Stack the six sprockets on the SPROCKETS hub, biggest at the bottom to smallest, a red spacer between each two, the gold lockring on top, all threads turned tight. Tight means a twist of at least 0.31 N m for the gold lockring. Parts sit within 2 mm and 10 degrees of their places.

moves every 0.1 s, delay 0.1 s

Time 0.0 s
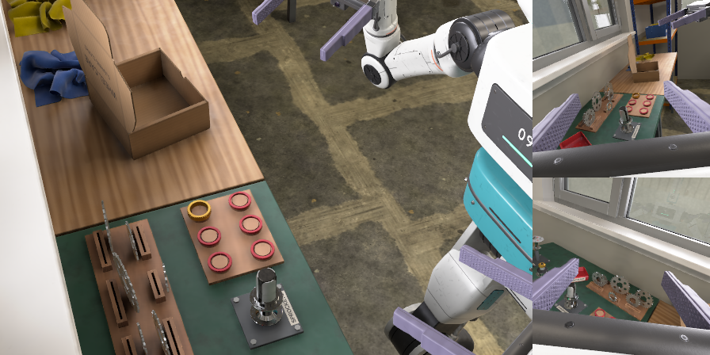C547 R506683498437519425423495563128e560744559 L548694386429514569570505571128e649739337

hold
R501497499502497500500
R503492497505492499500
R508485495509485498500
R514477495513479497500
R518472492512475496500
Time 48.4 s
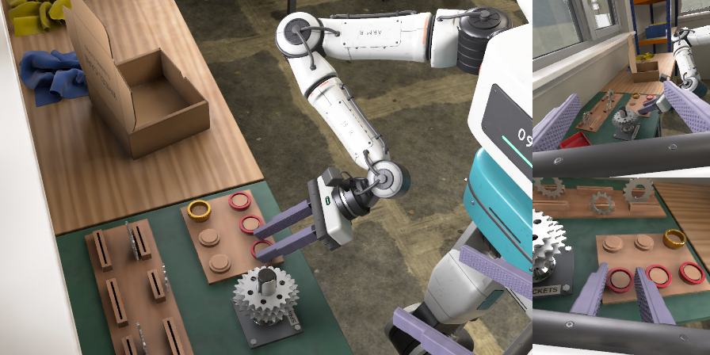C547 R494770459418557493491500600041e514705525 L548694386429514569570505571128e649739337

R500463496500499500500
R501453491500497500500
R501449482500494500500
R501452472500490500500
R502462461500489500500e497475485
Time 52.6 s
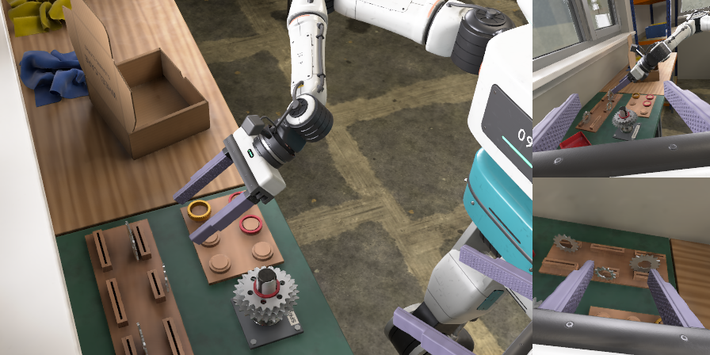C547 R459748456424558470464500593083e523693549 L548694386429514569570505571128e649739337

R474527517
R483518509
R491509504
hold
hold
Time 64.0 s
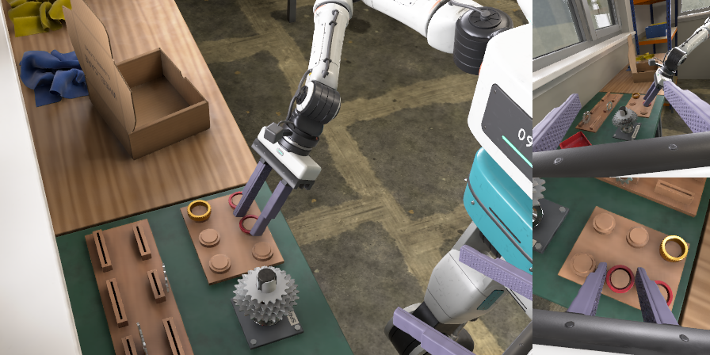C547 R488771472453582467442500581041e537697566 L548694386429514569570505571128e649739337

hold
R500500500500500500495
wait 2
R501488499
R501475497
R502462488
R503454476500499500500
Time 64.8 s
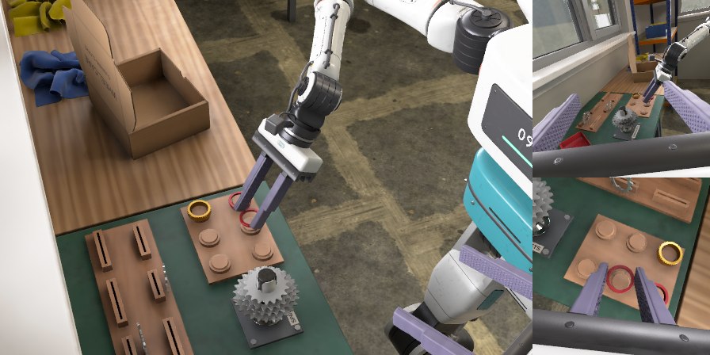C547 R489761470453582466442500581041e536695565 L548694386429514569570505571128e649739337

R506456462500492500500
R508463450500483500500
R510472442500475500500
R511479439500471500500
R510487440499474500500e477491460
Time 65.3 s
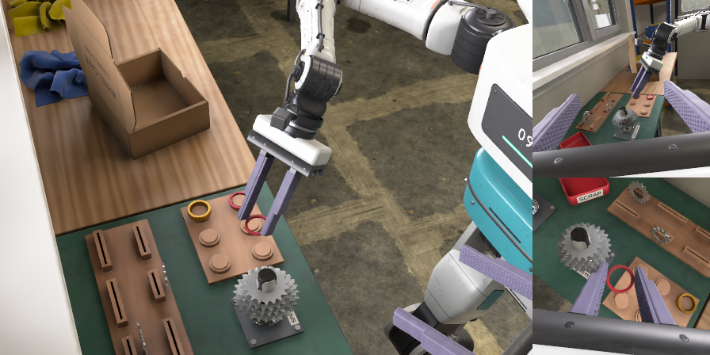C547 R493742443467582453418500557041e522690549 L548694386429514569570505571128e649739337

R509494445499481500500
R507501461
R504506477499498500500
R501504490
hold
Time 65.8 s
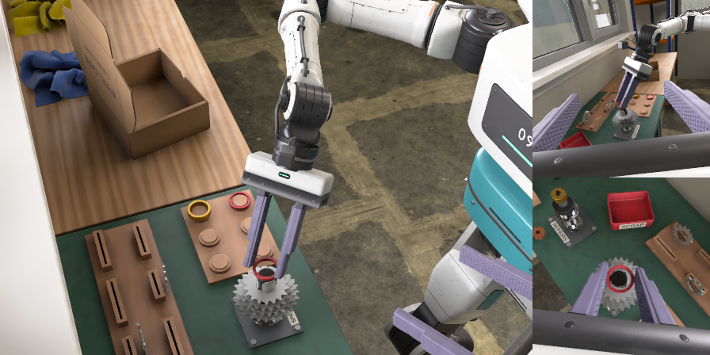C547 R496742424476582448409500542041e515689534 L548694386429514569570505571128e649739337

hold
hold
R500506500501499501500
R500511500
R500514500
R500515500
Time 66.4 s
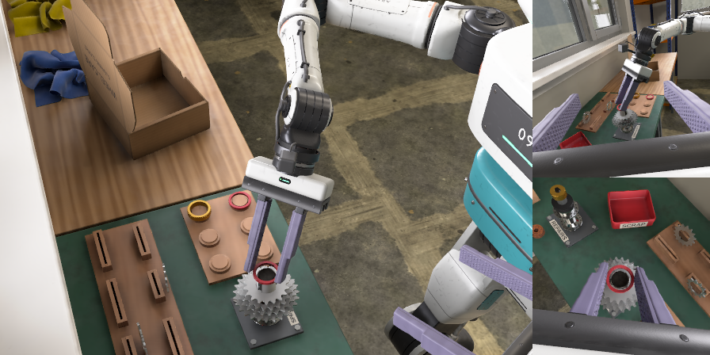C547 R496744424476582448409499541041e515690534 L548694386429514569570505571128e649739337

R500515501
R500514501500500500511
R500508500
hold
hold
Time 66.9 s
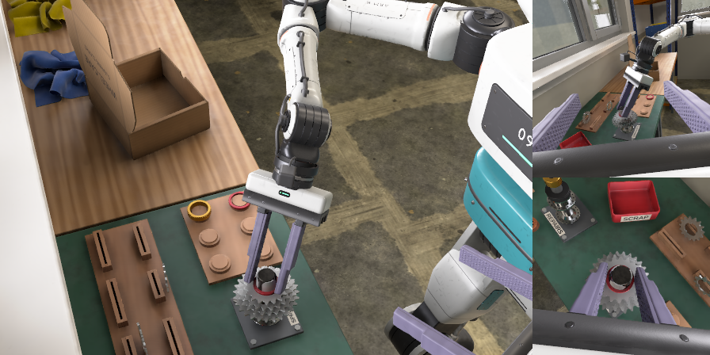C547 R496751424476582448409499541052e515693534 L548694386429514569570505571128e649739337

hold
hold
R500492500
R499483500
R496475499500502500500
R491471497499505501520
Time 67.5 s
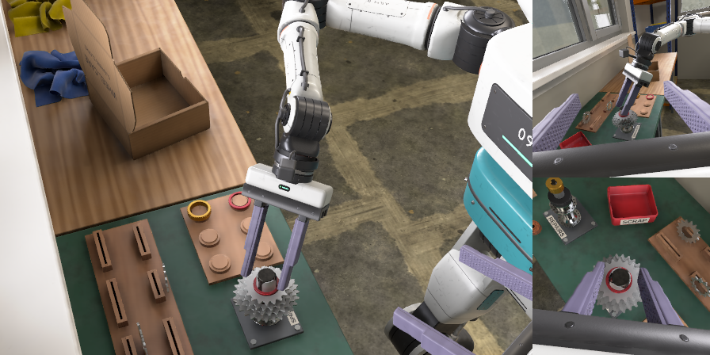C547 R496745424475582448409499542052e515690534 L548694386429514569570505571128e649739337

R482478493497510502500
R471489491496515504500e496495486
R462501488495521506500e494501479
R456509486493526507500e493506474
R454516485493528507500e492514466
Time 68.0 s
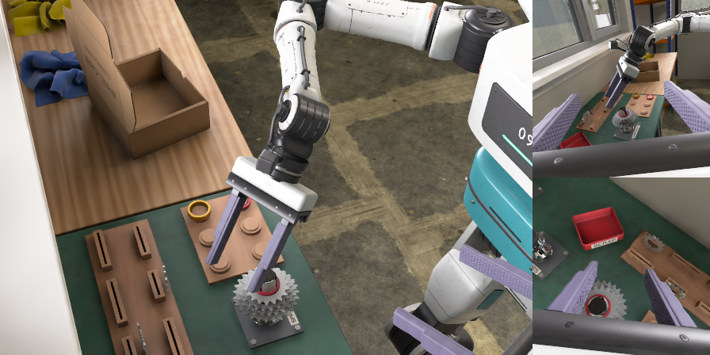C547 R482740420456576453424497565072e514688528 L548694386429514569570505571128e649739337

R454519486493528508500e494518461 Le501499500
R458521487493525507500
R464521488494521506500
R474518492497513504500
R484514495499506502500
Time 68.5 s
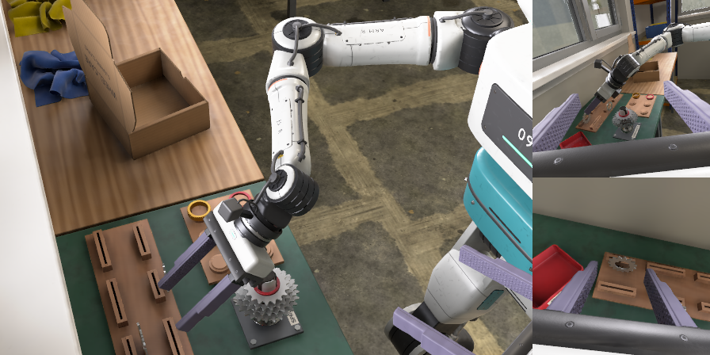C547 R458751412430565471462500592072e511698506 L548694386429514569570505571128e649738337

R492507498
R498503499
hold
hold
R496508499
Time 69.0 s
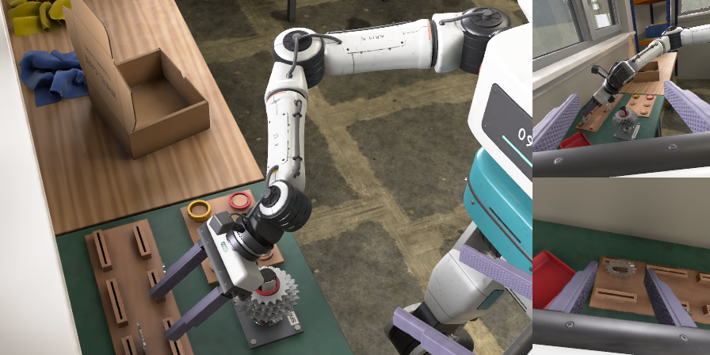C547 R456753411429564472463500593072e511700505 L548694386429514569570505571128e649738337

R492515498
R490520496
R490520496499501500500
R491520496
R491517497
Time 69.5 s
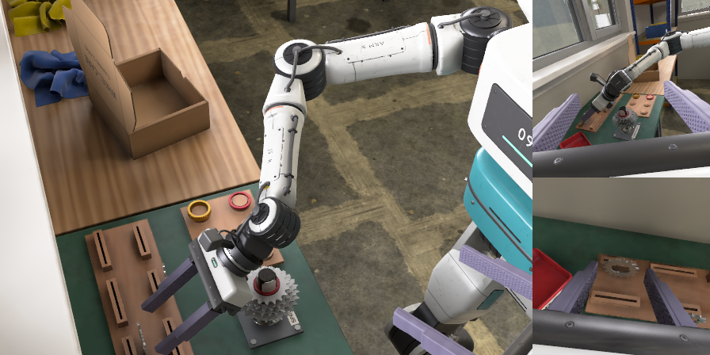C547 R451763410429564472464501593072e512705501 L548694386429514569570505571128e649738337

R492515497
R494512497
R497507499
R499502500
hold
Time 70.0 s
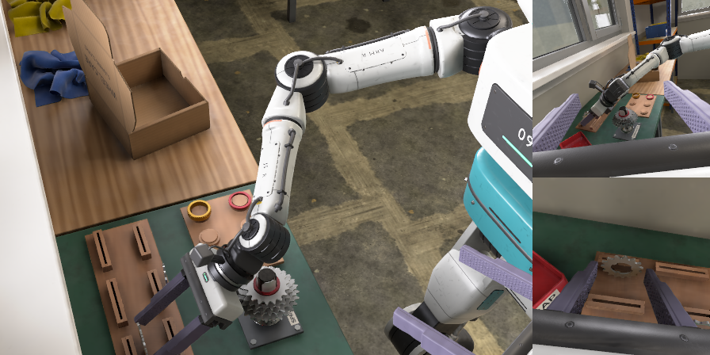C547 R449768409429564472464501593072e513707499 L548694386429514569570505571128e649738337

R500500500500500500484
hold
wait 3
R500499500500500500493
hold
hold
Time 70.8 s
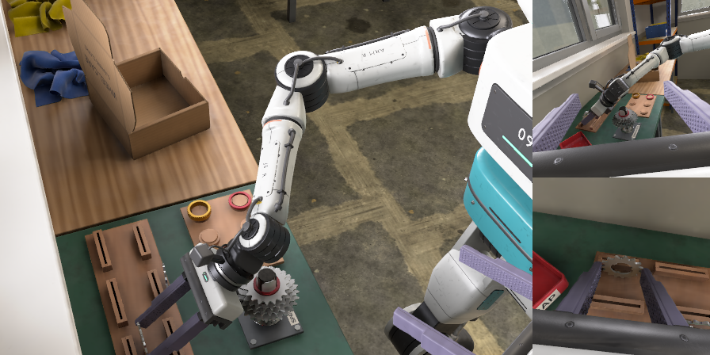C547 R449768409429564472464501593060e513707499 L548694386429514569570505571128e649738337

hold
R500491500
R500480500
R503471501496505496500
R507467502492510492500
R511470503488516488500
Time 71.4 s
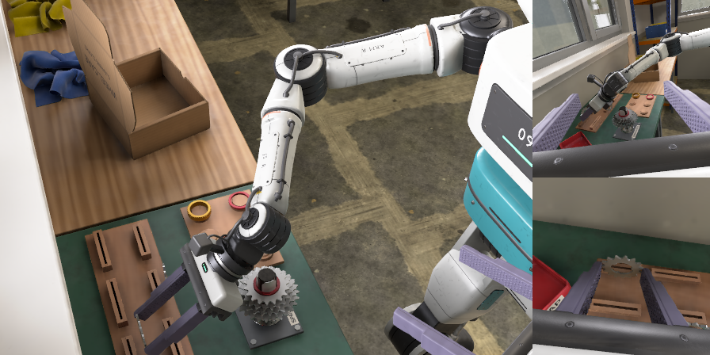C547 R449758409430566473469506595060e512702500 L548694386429514569570505571128e649738337

R514476503485520486500
R516482503484522484500e500494499
R516485504483522484500e499493500
R517486505483522484500e499496503
R518488506483522483500e500503506
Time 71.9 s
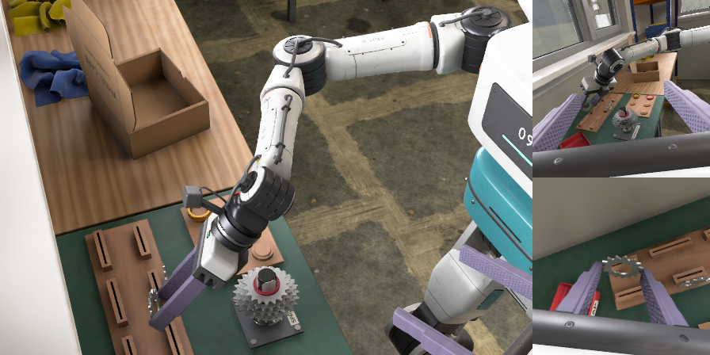C547 R458747411440577477512537592060e511699501 L548695386429514569570505571128e649739337

R519490505483522483500e500503506
R519492506483522484500
R519493506483522484500
R520493506483521483500
R520494507483522483500
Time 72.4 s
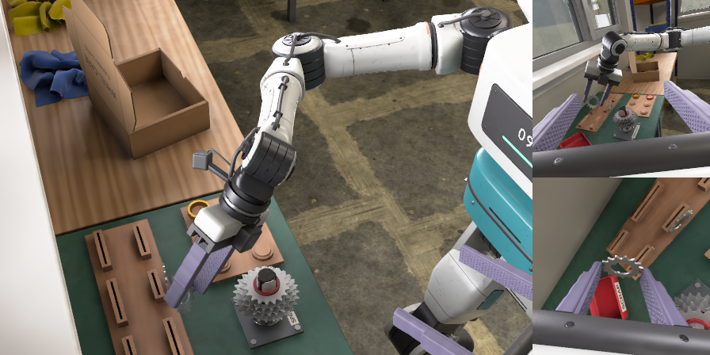C547 R468742414455585472560552561060e511702506 L548694386429514569570505571128e649739337

R519496507483522484500
R519497507483522484500
R520497507483522483500
R520498507483522483500
R519499507483522483500
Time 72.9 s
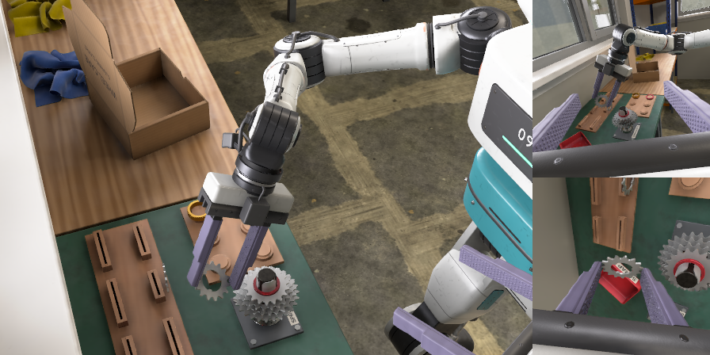C547 R479739418468585459591540513060e513710516 L548694386429514569570505571128e649739337

R519500508482522483500
R521501509483521484500
R523502509484520485500
R525504509486518486500
R522507508491512490500e509508521
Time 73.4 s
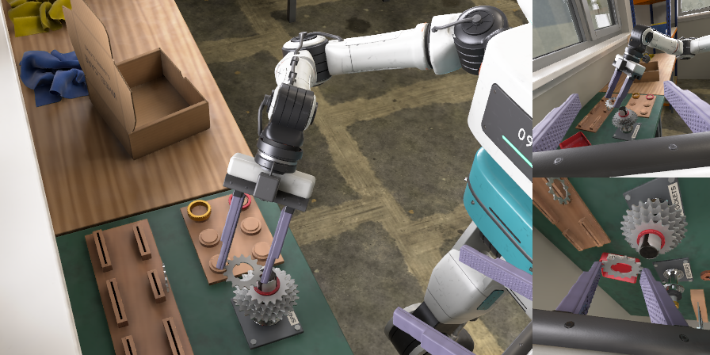C547 R491740423473578444594509466060e519719529 L548694386429514569570505571128e649739337

R517509506495506495500e507505515
R509506504
hold
hold
hold
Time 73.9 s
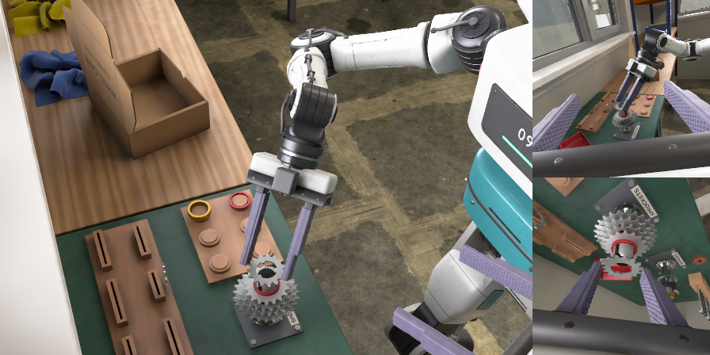C547 R497742425473576441591500458060e521721534 L548694386429514569570505571128e649739337

R500505499
R500510500500501500500
R500513500
R500513500
R500513500
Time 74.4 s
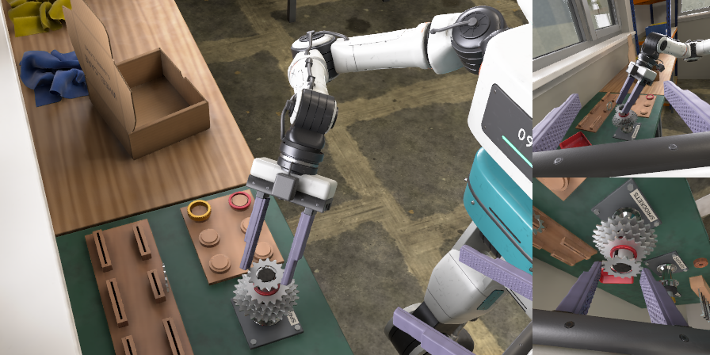C547 R497747425473576442591500457060e522723534 L548694386429514569570505571128e649739337

R500512500500500500512
R500507500
hold
hold
hold
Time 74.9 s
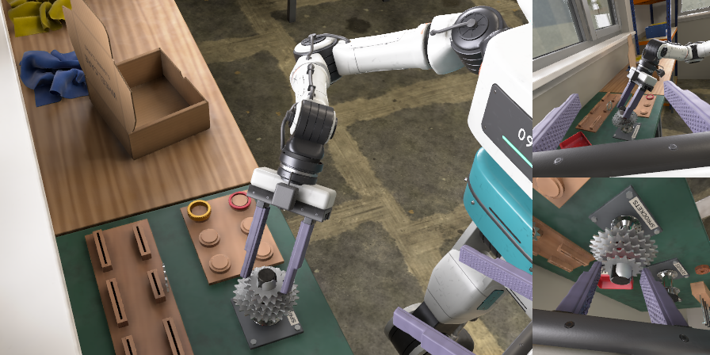C547 R497751425473576442591500457068e523724535 L548694386429514569570505571128e649738337

hold
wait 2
R499492504501498501500
R498485509503496503500
R497485517506491507500
R496489524509485511500
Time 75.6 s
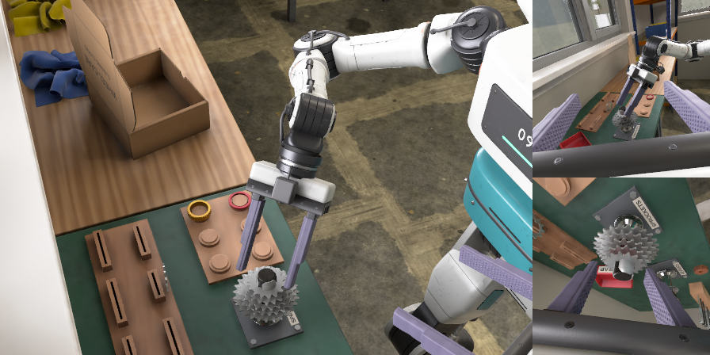C547 R496747428473577443592504462072e522720537 L548694386429514569570505571128e649739337

R496494527512480514500
R496498526514477517500
R496502525515476518500
R496502524515476517500
R497503524515476517500
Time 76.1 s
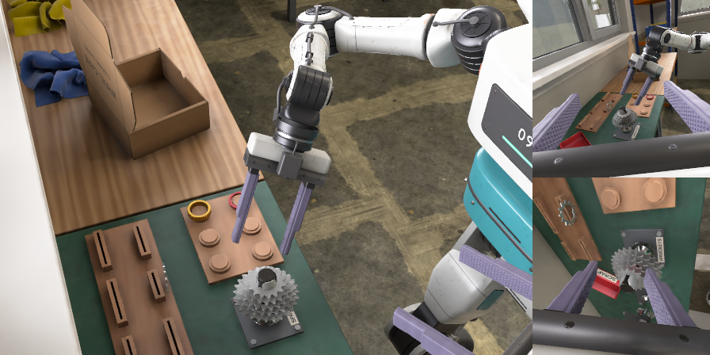C547 R494745441471581450594534500072e523714545 L548694386429514569570505571128e649739337

R496504524515475518479
R495505523515475518500
R496505523515476518500
R496505523515476518500
R496506523515476518500
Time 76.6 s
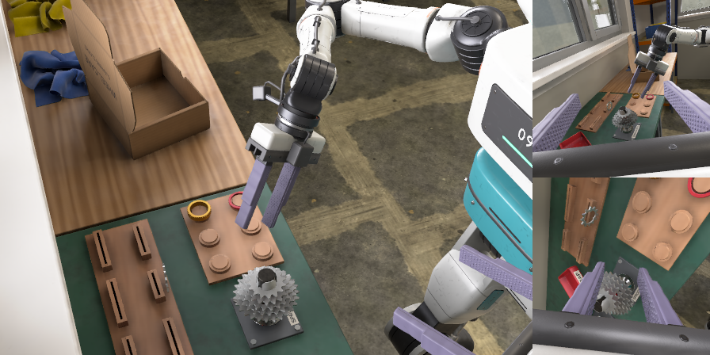C547 R492747455463583459562555556051e529708555 L548694386429514569570505571128e649739337

R496507523515476517500
R496507523515476517500
R496507523515476518500
R496507523515476518500
R496507523515476517500
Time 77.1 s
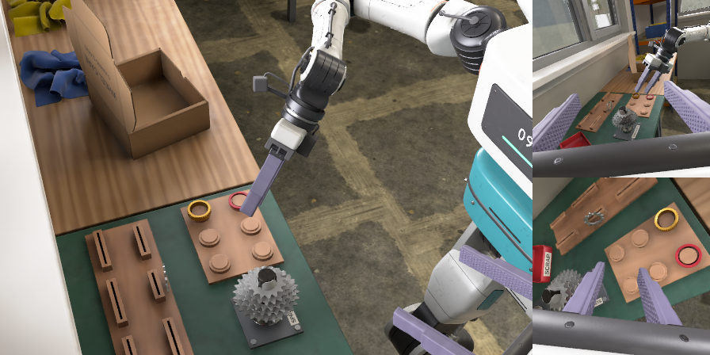C547 R490751467453580463510546588051e538702567 L548694386429514569570505571128e649739337

R496508522515475517500
R496509522515475517500
R495509524514476517500
R495511526513478517500
R495513527512480515500
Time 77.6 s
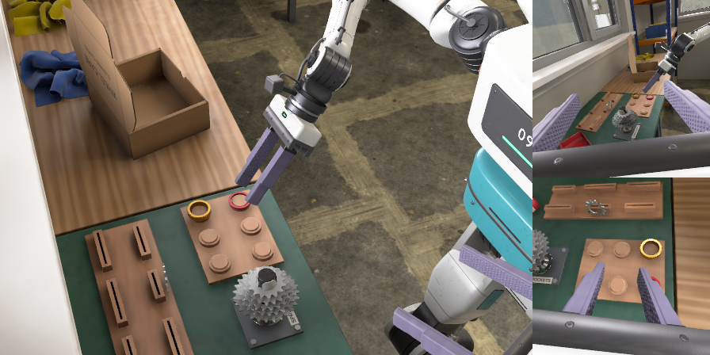C547 R487755480445574461458515589051e552693577 L548694386429514569570505571128e649739337

R495514523508487509500
R495513517504494504500
R497508509
R499503503
R499500500500500500500
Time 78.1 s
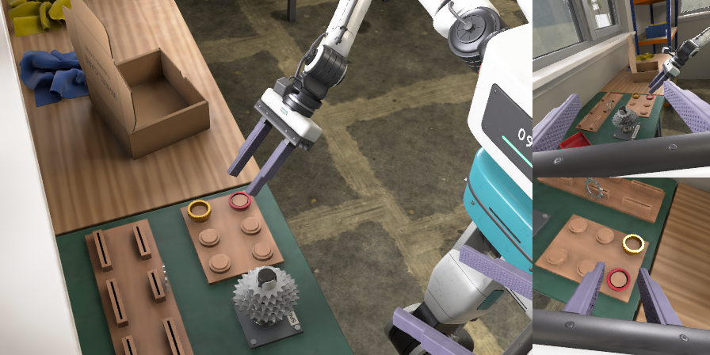C547 R485761489443571459442500582051e558688579 L548694386429514569570505571128e649739337

hold
hold
R499506498
R498512496
R497515496
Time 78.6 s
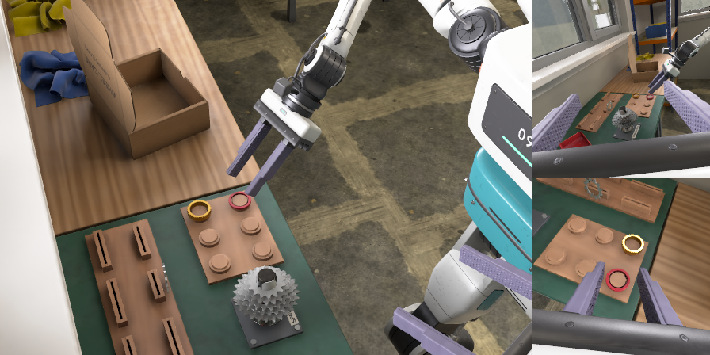C547 R485762489442571459442500581051e557689579 L548694386429514569570505571128e649739337

R497515496
R496513497
R497511498
hold
R500502500
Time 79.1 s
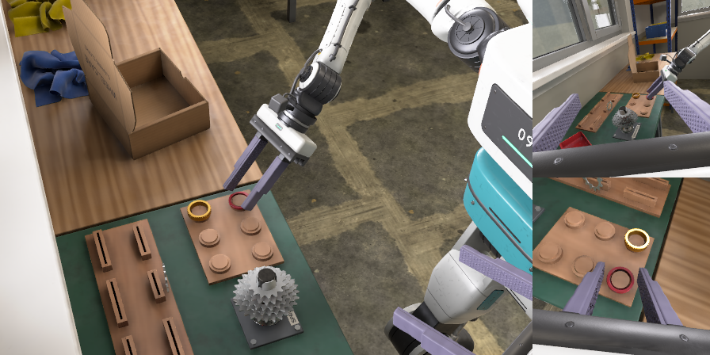C547 R483770487443571459442500581051e553693577 L548694386429514569570505571128e649738337

hold
R500500500500500500487
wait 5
R500500500500500500496
hold
hold
R501492496
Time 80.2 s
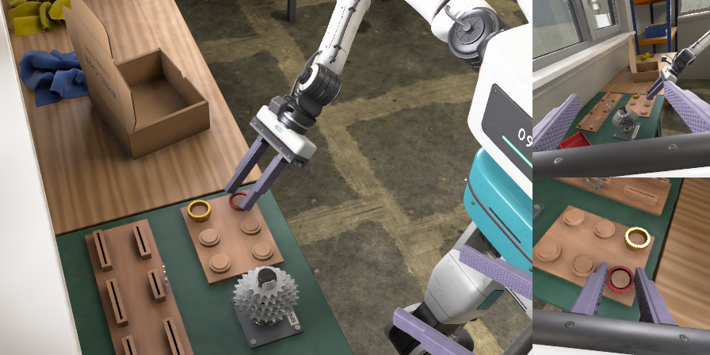C547 R483770487443571459442500581041e553693577 L548694386429514569570505571128e649739337

R502483490
R504477477
R507473463
R510470452500498500500
R511468446500494501500e464520472
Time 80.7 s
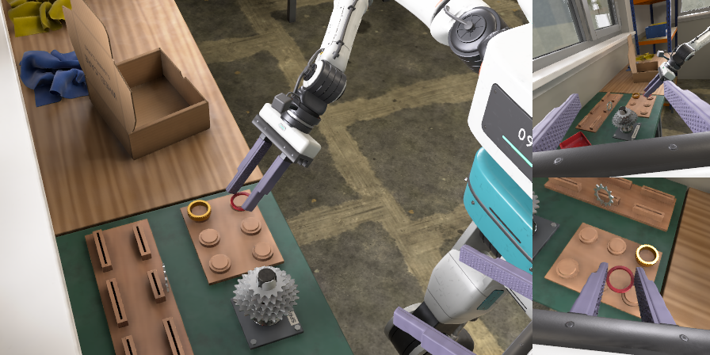C547 R485759475443571459442500581041e545700572 L548694386429514569570505571128e649739337

R512469442500484501500e467515471
R513471440500475500500e471509472
R514473439499472499500
R514475439499473500500
R513482444499481501500
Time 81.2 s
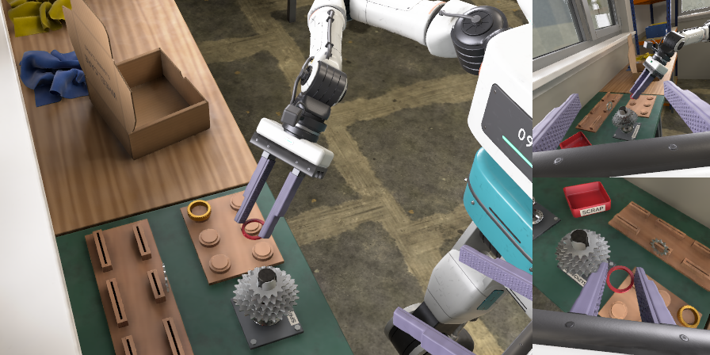C547 R492743442462571441416500554041e527706554 L548694386429514569570505571128e649739337

R511491453499490500500
R507501469
R503507485
R501506495
hold
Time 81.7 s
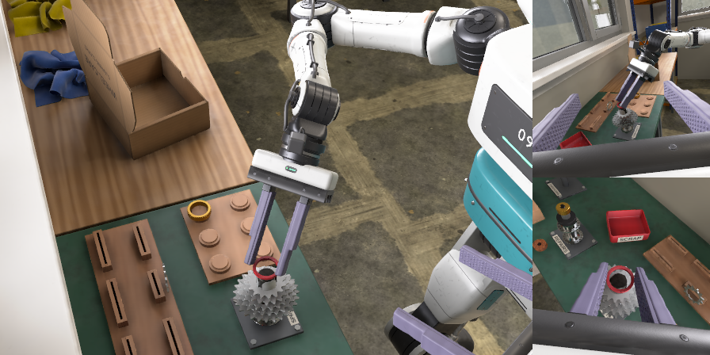C547 R497741425471571436409500542041e520709541 L548694386429514569570505571128e649738337

hold
hold
R499504501501499500500
R499509501
R500512500
R500512500
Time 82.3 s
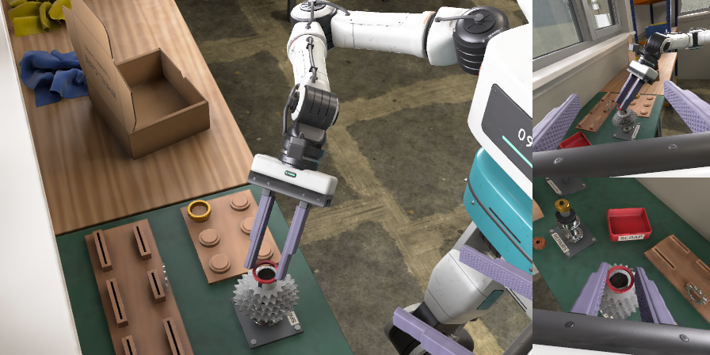C547 R496744424471571436409500541041e521710542 L548694386429514569570505571128e649739337

R500511500
R499510500500500500511
R500506501
R500502501
R500500500
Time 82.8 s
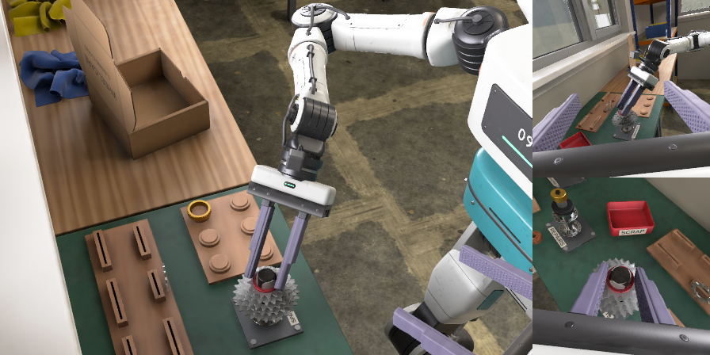C547 R496749424471571436409500541041e521712542 L548694386429514569570505571128e649739337

hold
hold
hold
hold
R500489500500501500500
R498478501500503500508
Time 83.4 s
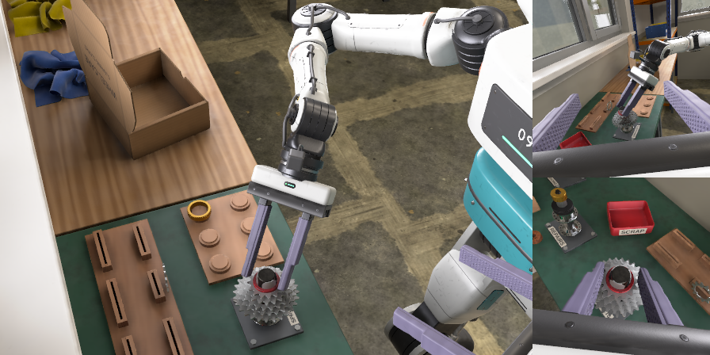C547 R496749425471571436409500541052e521712542 L548694386429514569570505571128e649739337

R494473505500509500500
R489475510500514500500
R482486516500518500500
R475499521500521500500
R471514523500525500500
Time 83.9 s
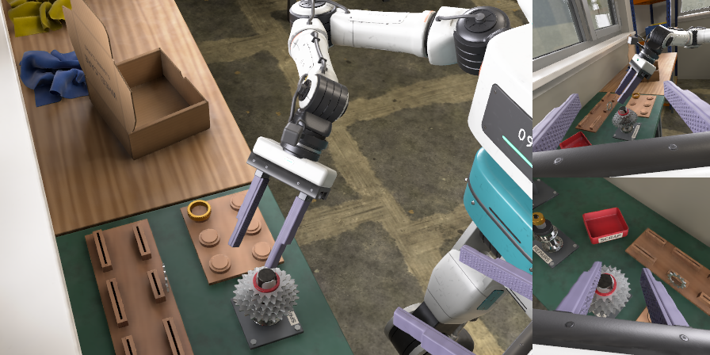C547 R488738431454571446424500565060e519708541 L548694386429514569570505571128e649739337

R468524524500529501500
R468530521500530501500
R469532519500529500500
R471530514500525500500
R474527509500519500500
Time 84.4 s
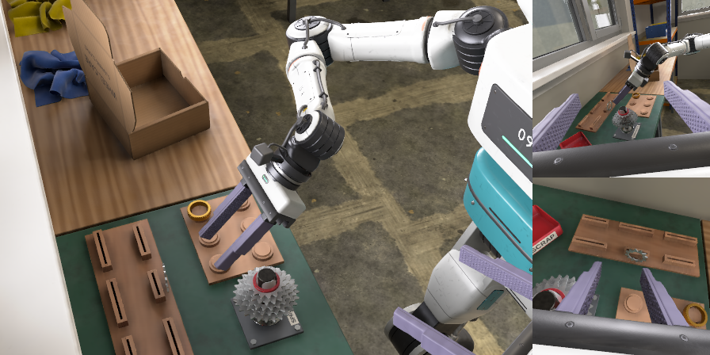C547 R472753442434571476467500594060e518716532 L548694386429514569570505571128e649739337

R481520504500511500500
R488512501
R494505500
hold
hold
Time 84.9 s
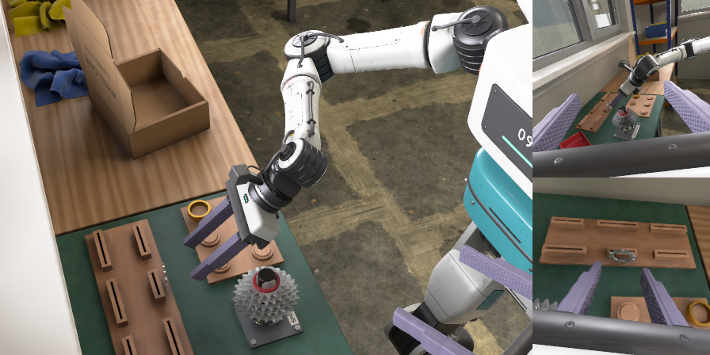C547 R465759443432571483476500597060e518718529 L548694386429514569570505571128e649739337

hold
R492506498
R484512496
R482515495
R482515495
R484513496500500501500
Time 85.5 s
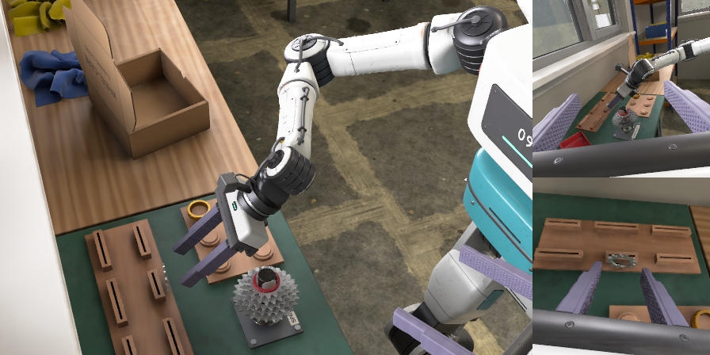C547 R459765442432571483476500597060e518720527 L548694386429514569570505571128e649739337

R487510497
R493505498
R498501499
hold
R500500500500500500485
hold
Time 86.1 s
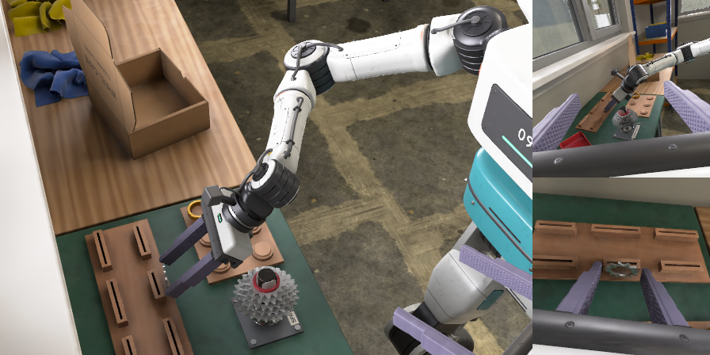C547 R454768440431571483476500597060e518721525 L548694386429514569570505571128e649739337

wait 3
R500500500500500500493
hold
hold
R500489500
R501478500499501499500
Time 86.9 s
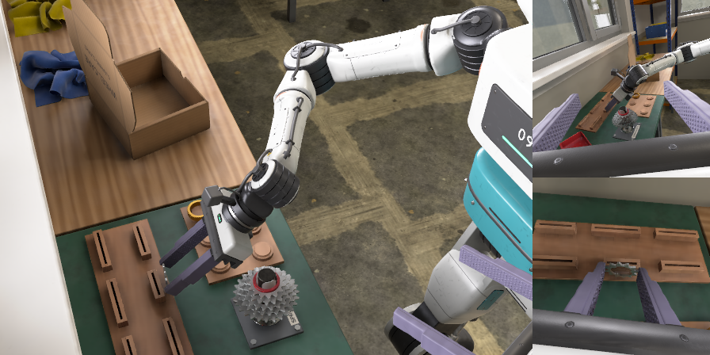C547 R455768440431571483476500597049e518720525 L548694386429514569570505571128e649739337

R503470499495506495500
R506468498490512491500
R509471496485517488500
R512477496482521485500
R513481496481523484500
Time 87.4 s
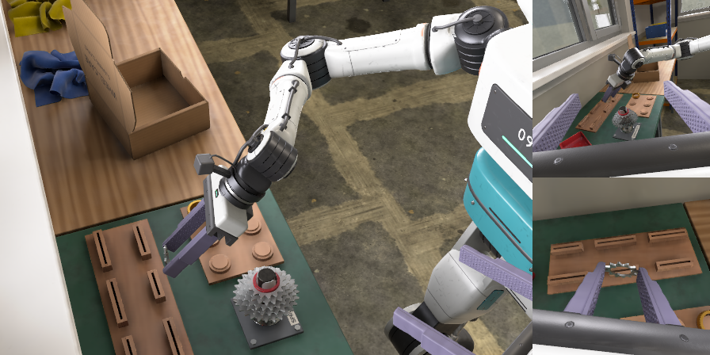C547 R457753439437576483493516598049e516716523 L548694386429514569570505571128e649739337

R515484495481523484500
R516487494481523484500
R517488494481523484500
R518490494481523484500
R519491493480522484500
